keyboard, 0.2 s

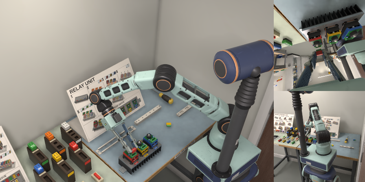R 18 1243 1039, 57 58 -58, 71 1 70, 25. Base. Camera 1382, 2 65 76, 100 -4 0

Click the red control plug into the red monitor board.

> f8 w1 x8
